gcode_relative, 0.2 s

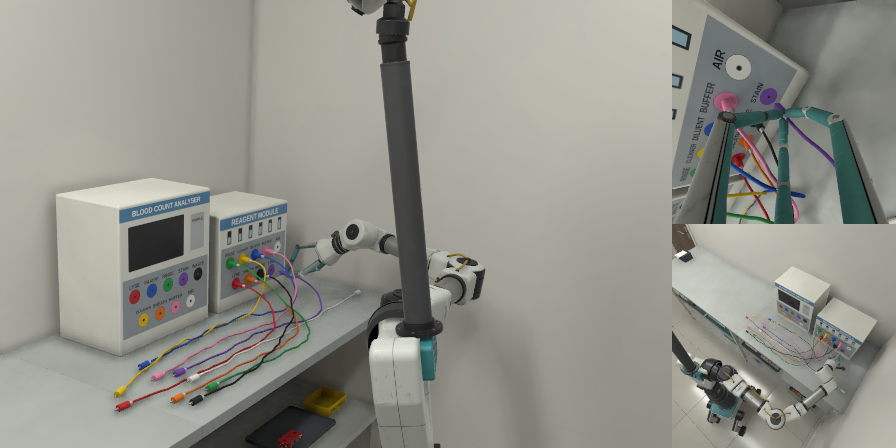R 467 -839 982, 77 -29 -57, -52 23 -82, 5, tips 0 -8 198, 8 4 199, -8 4 199. Base. Camera -2 1280 1660, 15 -96 -23, -98 -17 6

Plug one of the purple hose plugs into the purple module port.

G91 G1 X3.4 Y-0.8 Z0.3 A0.0 B0.0 C0.0 S0.0
